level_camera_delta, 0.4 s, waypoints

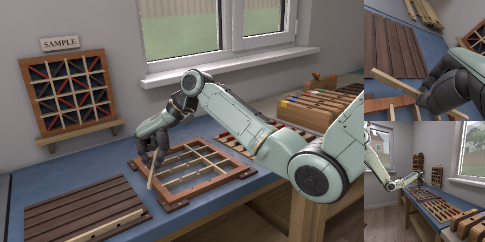R -117 379 656, -8 100 2, -99 -8 14, 0, tips 19 45 148, 22 66 150, 8 54 76, -14 51 67. Base. Camera 449, -3 37 93, 100 9 0

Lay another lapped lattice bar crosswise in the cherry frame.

R575509540501457499500t502511497i502488496m500500500r500499501 B500500500
